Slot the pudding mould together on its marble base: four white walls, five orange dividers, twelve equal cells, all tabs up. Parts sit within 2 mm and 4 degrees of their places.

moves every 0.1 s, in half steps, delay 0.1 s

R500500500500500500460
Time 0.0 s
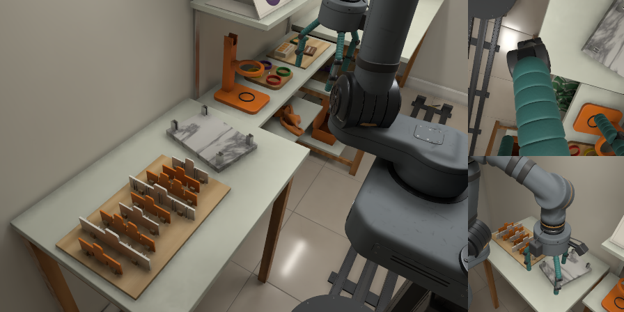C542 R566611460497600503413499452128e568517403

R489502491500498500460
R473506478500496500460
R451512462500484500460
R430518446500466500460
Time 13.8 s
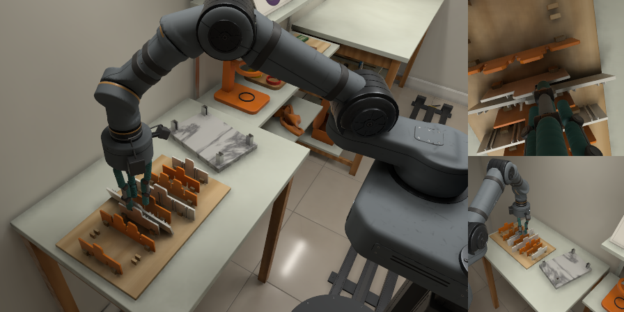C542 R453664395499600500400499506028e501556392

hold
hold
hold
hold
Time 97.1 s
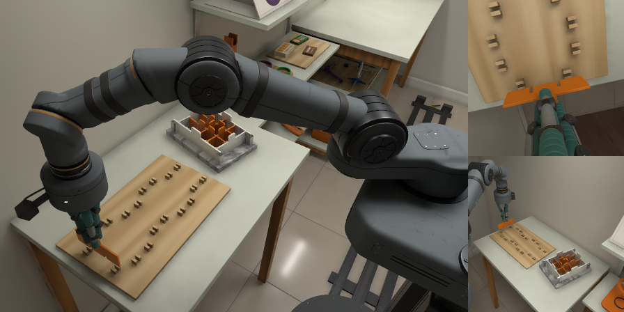C542 R439655360499600500600501498008e495564365

R513432532501502498500
R524456560499514497500
R534480585498528499500
R538494597500538500500
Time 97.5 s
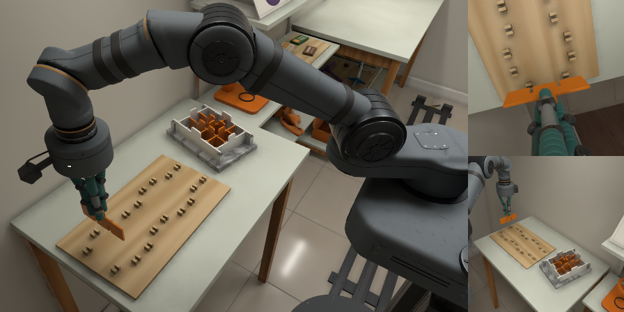C542 R442643367499600501600501494008e499554370

R540498598501544498500
R539500596501546498500
R538500597501548498500
R538500597501548498500
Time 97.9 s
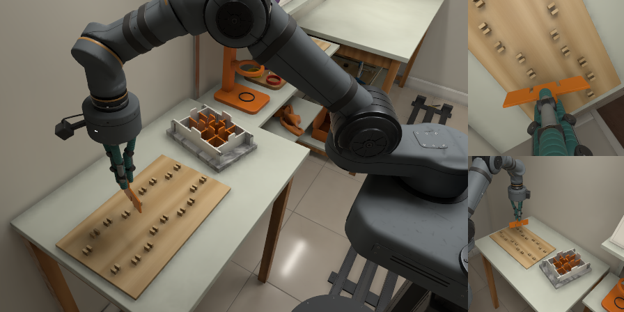C542 R451642391499600500591501459008e505545382

R538498597500546500500
R538498597500546500500
R540500598501546498500
R538500597501546498500
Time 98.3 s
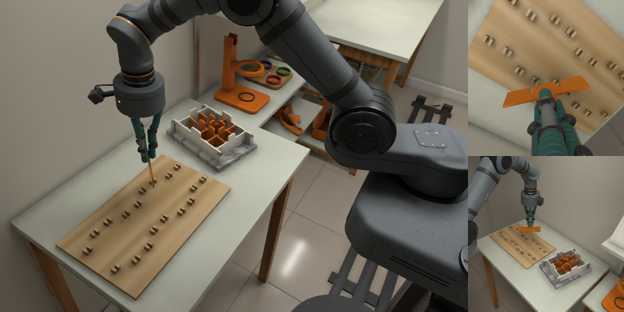C542 R460642413499600500571501429008e510542394

R536500596500546500500
R536500596500546500500
R540500598501546498500
R538500597501546498500
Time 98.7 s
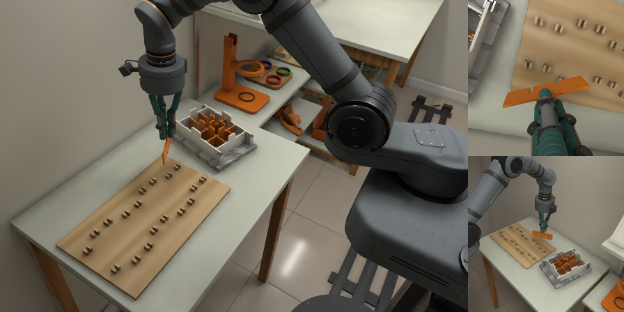C542 R468642434499600500542500409008e514542406

R538500597500546500500
R538500597500546500500
R538500597500546500500
R538500597502546501500
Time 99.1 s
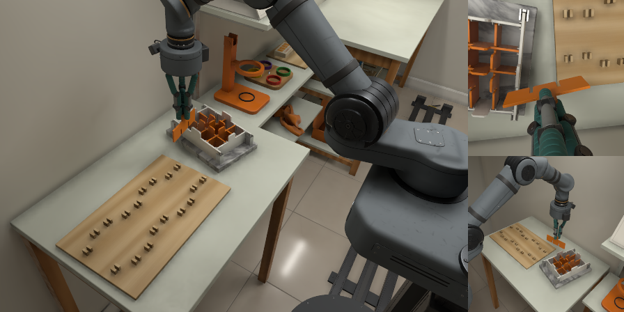C542 R476642453500600500512500401008e518544420

R536500596502544501500
R533502587500534500500
R529506575500522500500
R518514549502512501500
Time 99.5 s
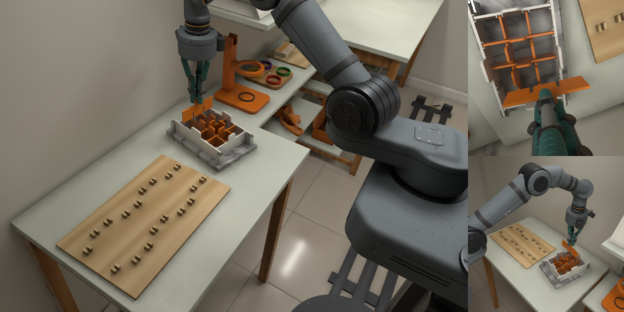C542 R485642475500600500479500402008e523550433

R507520523
R501516506
hold
hold
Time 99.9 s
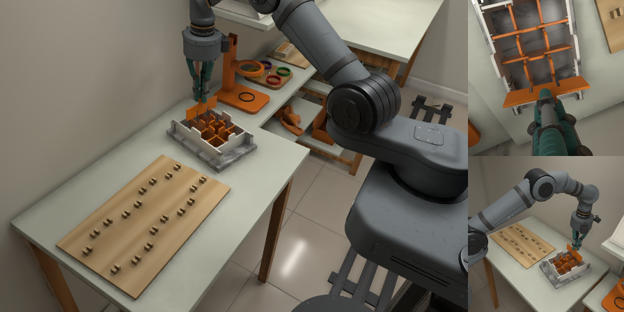C542 R487646480500600500475500403008e524553438

hold
hold
R500514500
R503526499499500497500
R503530499
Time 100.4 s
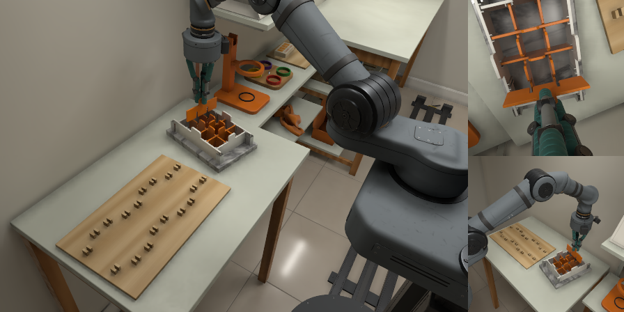C542 R487646480500600501475500403008e524554438

R502528501
R502526501
R500524500
R500524500
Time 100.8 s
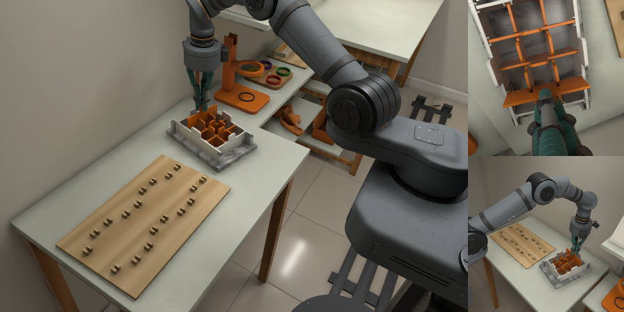C542 R487653480501600500475500403008e523557439

R500524500
R500526500
R500526500
R500522500
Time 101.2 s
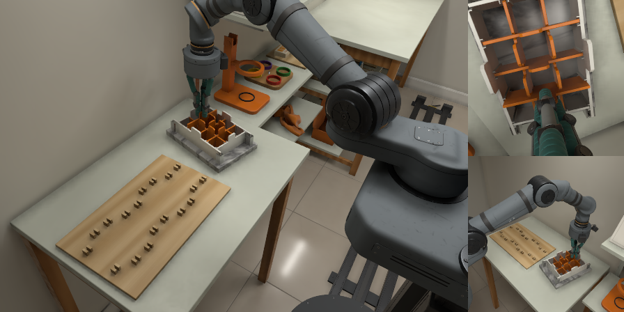C542 R487659480501600500475500403008e522560440

R500516500
hold
R500502500
hold
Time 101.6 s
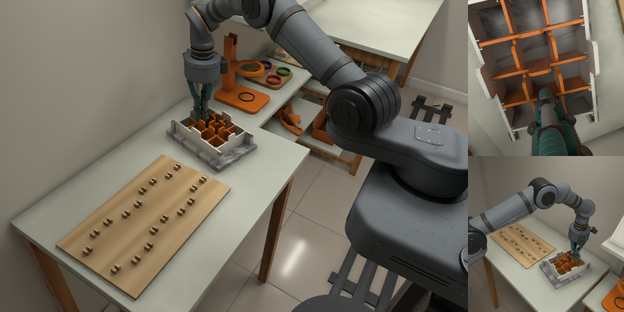C542 R487662480501600500475500403008e521562440

hold
R500502500500500500510
hold
hold
hold
